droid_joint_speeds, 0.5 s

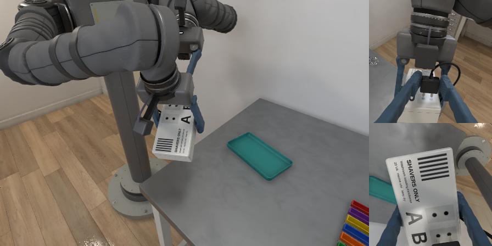R joints 81 23 -62 55 -132 130 41, 636 -136 226, -21 39 -90, -82 -57 -6, 89. L joints 84 18 -75 93 -129 62 1, 621 -150 314, 43 -68 -59, -86 -51 -4, 34. Camera 934 -385 511, -60 54 -59, 68 74 -2

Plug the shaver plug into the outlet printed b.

[0.00, 0.00, 0.00, 0.00, 0.00, 0.00, 0.00, 0.36, -0.02, 0.03, -0.01, 0.04, -0.03, -0.01, 0.02, 0.80]
